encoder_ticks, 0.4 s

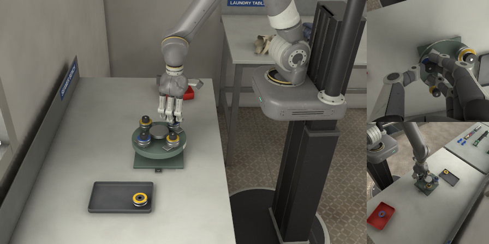R joints -12 18 -2 125 -7 42 -75, 480 78 137, 1 3 -100, 34 94 3, 21, tips 0 -18 175, 30 10 175, 0 27 179, -30 9 175. Torso joints 824. Camera 547 1301 949, -7 -82 -57, -100 7 2
1917,2253,2022,3475,1972,2521,1195,21,0,-18,175,30,10,175,0,27,179,-30,9,175,824

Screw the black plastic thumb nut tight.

1799,2250,1907,3485,2014,2507,1724,7,0,-10,172,30,14,176,0,9,174,-30,13,176,824
